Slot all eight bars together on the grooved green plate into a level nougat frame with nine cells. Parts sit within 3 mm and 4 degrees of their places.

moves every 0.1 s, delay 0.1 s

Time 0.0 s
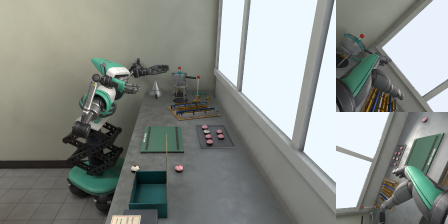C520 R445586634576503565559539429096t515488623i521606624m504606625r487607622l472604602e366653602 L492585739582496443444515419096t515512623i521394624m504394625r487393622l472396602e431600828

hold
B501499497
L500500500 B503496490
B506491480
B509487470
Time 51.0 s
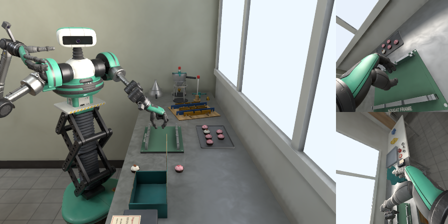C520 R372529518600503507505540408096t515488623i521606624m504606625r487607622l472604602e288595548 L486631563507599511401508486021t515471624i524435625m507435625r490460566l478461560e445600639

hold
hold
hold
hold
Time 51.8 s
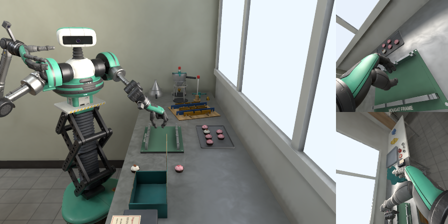C520 R372529518600503506505540408096t515488623i521606624m504606625r487607622l472604602e288595548 L486631564507599511401508486021t515471624i524435625m507435625r490460566l478461560e445600639

L507501512501505500500t501497499i500501500
L512501521502507499500t501490498i499504499m499504499r500500498l501499498
L515501529503510499500t500498500i500501500m499500500r500501500l501500500
L520502537503513499500t500494498i499503499m500502499r500500499l500500499
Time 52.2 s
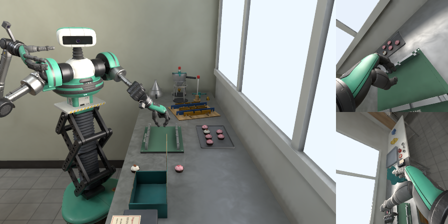C520 R372529518600503507505540408096t515488623i521606624m504606625r487607622l472604602e288595548 L490631570509599512401510494013t516466623i523438625m506437624r490460565l479461559e448603644

L524502543504515500500t499504501i500499501m500500501r500500501l500500501
L526502547505516499500
L526502548505517499500e519503560
L527502549504518499500
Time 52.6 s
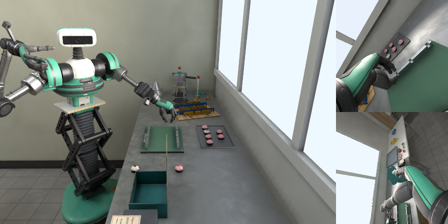C520 R373529518600503507505540408096t515488623i521606624m504606625r487607622l472604602e288595548 L501632588514598515402511517015t515468624i523437626m506437625r490460566l479461559e457608664

L527502549504518499500
L527502550505517499500
L527502550505517499500
L527502549504517499500
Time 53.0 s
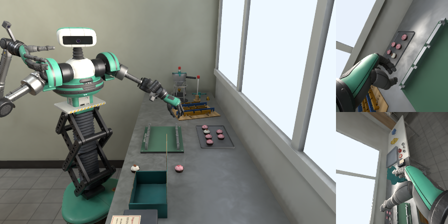C520 R372529518600503507505540408096t515488623i521606624m504606625r487607622l472604602e288595548 L513633609521596517410511543016t515469624i523437626m506437625r490460566l479461560e463607690

L527502549504517499500
L527502549504517499500
L527502550504517499500e493467547
L527502550505518499500
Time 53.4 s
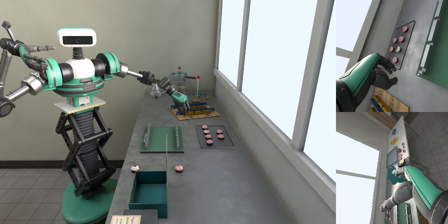C520 R372529518600503507505540408096t515488623i521606624m504606625r487607622l472604602e288595548 L526634630527595517425510565016t515469624i523437626m506437625r490460566l479461560e462598713

L527502550505518499500
L527502549504517499500
L527501549504517499500
L527502550504518499500
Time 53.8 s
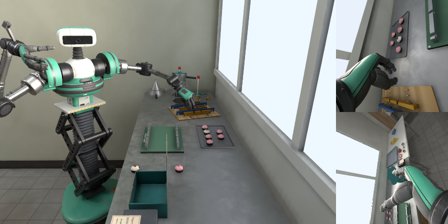C520 R372529518600503506505540408096t515488623i521606624m504606625r487607622l472604602e288595548 L539635653534593516447505584016t515469624i523437626m506437625r490460566l479461560e457581731

L527502550504517499500
L526503546504516499500
L523507540503515499500
L515516529502511499500
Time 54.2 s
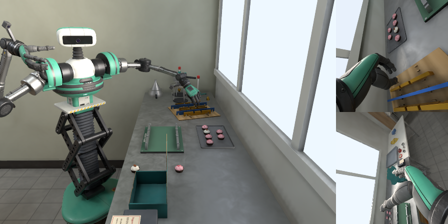C520 R372529518600503506505540408096t515488623i521606624m504606625r487607622l472604602e288595548 L550636670539591513465502594016t515469624i523437626m506437625r490460566l479461560e456577733

L509521517502507499500
L504518508
L501513502501502500500
L500507500
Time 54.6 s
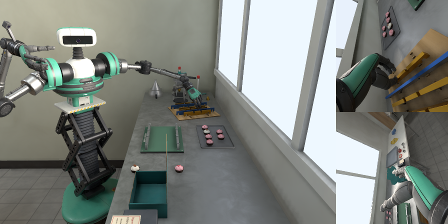C520 R373529518600503506505540408096t515488623i521606624m504606625r487607622l472604602e288595548 L554643677541591511474500597016t515469624i523437626m506437625r490460566l479461560e457581732

L499503499500500500500
hold
hold
L500499500
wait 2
L501499499
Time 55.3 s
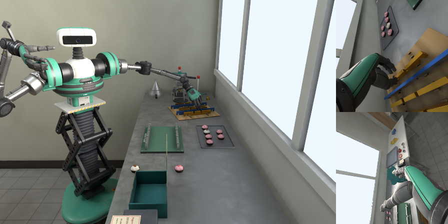C520 R372529518600503506505540408096t515488623i521606624m504606625r487607622l472604602e288595548 L554645677541591511474500597016t515469624i523437626m506437625r490460566l479461560e457582731

hold
hold
hold
L499501500
L499503500
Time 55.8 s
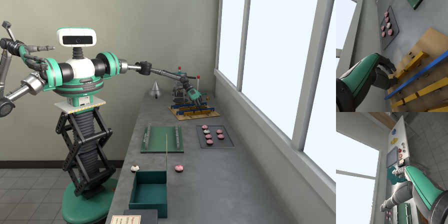C520 R373529518600503506505540408096t515488623i521606624m504606625r487607622l472604602e288595548 L554645677541591511474500597016t515469624i523437626m506437625r490460566l479461560e457583731

L500505499
L500505499500501500500
L500505499
L500505500
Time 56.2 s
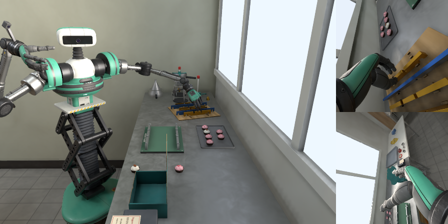C520 R373529518600503506505540408096t515488623i521606624m504606625r487607622l472604602e288595548 L554647676541591511475500597016t515469624i523437626m506437625r490460566l479461560e457584730

L500505500
L500505500
L500505500
L500505500
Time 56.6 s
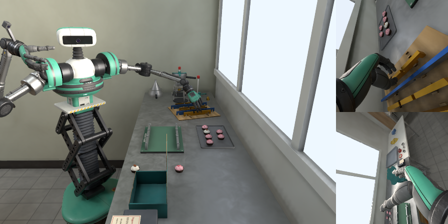C520 R372529518600503506505540408096t515488623i521606624m504606625r487607622l472604602e288595548 L554649676541591511475500597016t515469624i523437626m506437625r490460566l479461560e457585730

L500505500
L500505500
L500505500
L500505500
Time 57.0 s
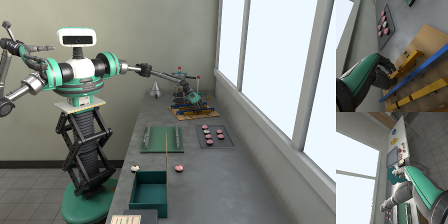C520 R372529518600503506505540408096t515488623i521606624m504606625r487607622l472604602e288595548 L554651676541591511475500597016t515469624i523437626m506437625r490460566l479461560e457587729

L500504500
hold
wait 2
Lt500495500i500506500m500505500
hold
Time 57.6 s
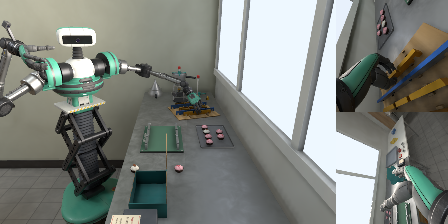C520 R372529518600503506505540408096t515488623i521606624m504606625r487607622l472604602e288595548 L554653676541591511475500597016t515469624i523437626m506437625r490460566l479461560e457587729

Lt500495500i500507499m500505500
Lt500501500i500507500m500505500
Li500502500m500505500
Li500501499m500506499
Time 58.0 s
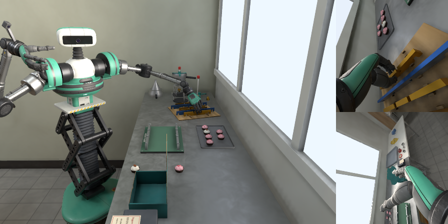C520 R372529518600503506505540408096t515488623i521606624m504606625r487607622l472604602e288595548 L554652676541591511475500597008t514466625i524443626m506443626r490460566l479461560e457587729

Lt501492498i499504498m500501499
Lt502485496i499507498m500503498r500500498l500500498
Lt502479493i498510497m500505496r500500497
Li498511496m500507496l501500497
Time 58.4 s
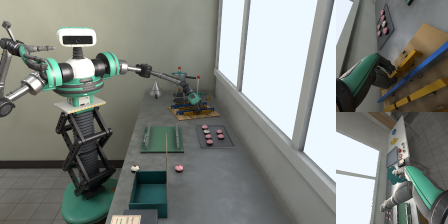C520 R373529518600503506505540408096t515488623i521606624m504606625r487607622l472604602e288595548 L554652676541591511475500597006t515466624i524445626m506445626r490460565l479461559e457587729

Lm499508496r500500497
Lt502482494r500500497l501499497
hold
Lr500500497l500500498
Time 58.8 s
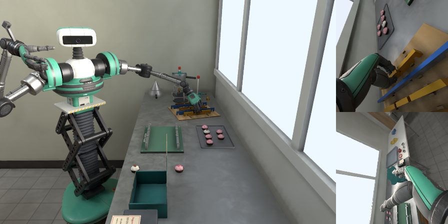C520 R372529518600503506505540408096t515488623i521606624m504606625r487607622l472604602e288595548 L554652676541591511475500597005t515465624i525446626m506445625r490460561l479460555e457587729

Ll500500498
Lr500499497l500500498
hold
L499501500l500499498
hold
Lt503482494i497511496r500499499
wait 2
L500496501r499499499l500499500
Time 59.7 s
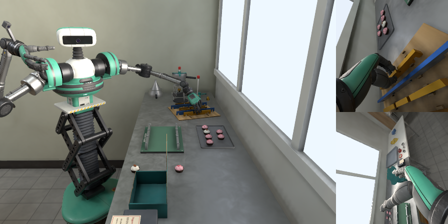C520 R372529518600503506505540408096t515488623i521606624m504606625r487607622l472604602e288595548 L554652676541591511475500597005t515465624i525446626m506445625r490458557l478459551e457587729

L500490501
L501481501
L500474499i496512495
L497467495
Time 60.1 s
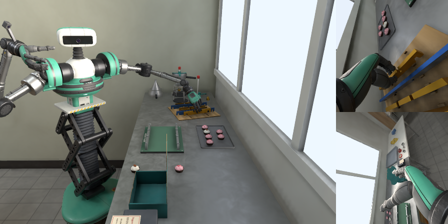C520 R373529518600503506505540408096t515488623i521606624m504606625r487607622l472604602e288595548 L554649676541591511475500597005t515465624i525446626m506445625r490458556l478458551e457585730

L494464489499501500500
L487473474498502500500
L480487459498503500500
L476497452497503500500
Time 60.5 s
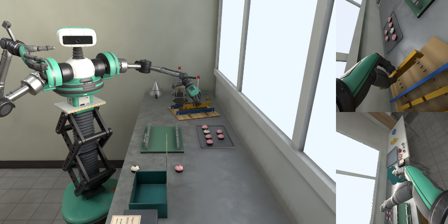C520 R372529518600503506505540408096t515488623i521606624m504606625r487607622l472604602e288595548 L550636668541591508477501597005t514465624i523446626m506445625r490458556l478458551e457579732

L476499451497503500500
L476499451497503500500
L476499450497503500500
L476499451497503499500e506513487
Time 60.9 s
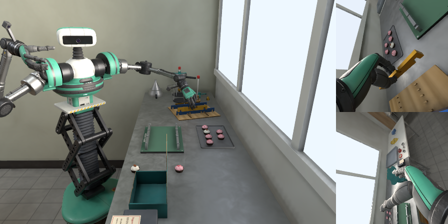C520 R373529518600503506505540408096t515488623i521606624m504606625r487607622l472604602e288595548 L540635650541591504481505598005t514465624i523446626m506445625r490458556l478458551e458583730

L476499451497503499500e507515484
L476499451496504500500e507517482
L475500451496504500500e507519479
L475499451497503499500e506519476
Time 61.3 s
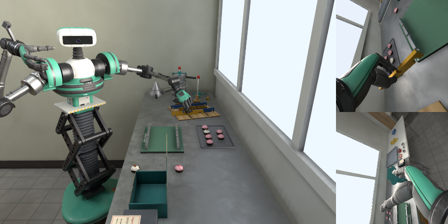C520 R373529518600503506505540408096t515488623i521606624m504606625r487607622l472604602e288595548 L530635629542591498485509598005t514465624i523446626m506445625r490458556l478458551e460590723

L475499451497503500500m500507497e506519473
L475499451497503500500
L476500451497503499500
L476499451497504499500
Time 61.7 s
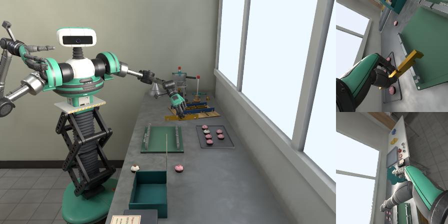C520 R373529518600503506505540408096t515488623i521606624m504606625r487607622l472604602e288595548 L517635606542590491490514599005t514465624i523446626m506445626r490458556l478458551e463600709

L476499451497504500500
L476499451497503500500
L475500451497503499500
L475499452497503499500
